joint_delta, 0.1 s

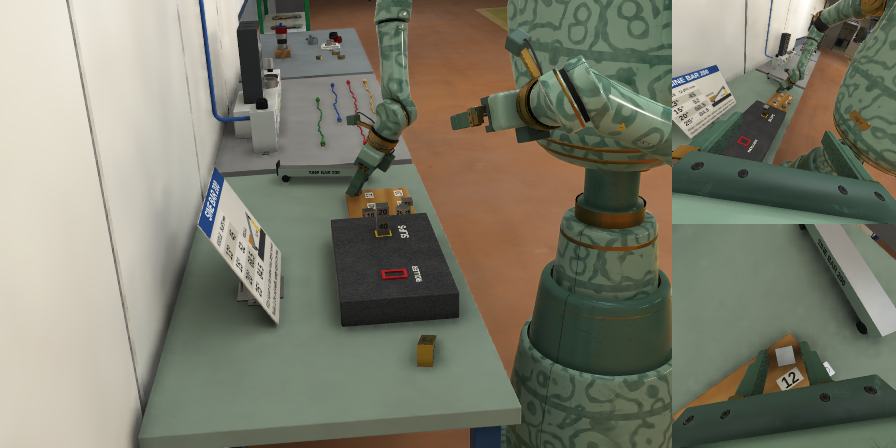R joints -12 76 -62 95 3 -50 -18, 149 -571 29, 26 -43 -87, -86 -51 0, 44. L joints 30 15 -17 96 140 -125 160, 388 53 360, -35 -87 -34, -93 36 3, 110. Torso joints 429. Base. Camera 1252 797 674, -56 -73 -39, -78 62 -6

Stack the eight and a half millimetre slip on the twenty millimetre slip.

R502497500494499504497500 B500500500
